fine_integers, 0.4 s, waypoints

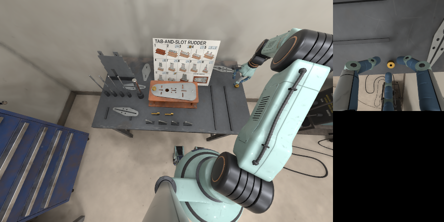R 547 -263 846, 0 1 -100, 84 -55 -1, 43, tips 0 -29 147, 25 15 147, -25 15 147. Base. Camera 29 213 1500, 37 2 -93, 5 -100 0
54668,-26309,84629,-27518,-14890,-21,4262,0,-2926,14665,2550,1479,14660,-2519,1476,14675,0,0,0

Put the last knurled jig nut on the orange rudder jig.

55482,-30133,81386,-27516,-15133,-99,4288,0,-2928,14701,2594,1432,14705,-2542,1508,14721,4,-8,-4
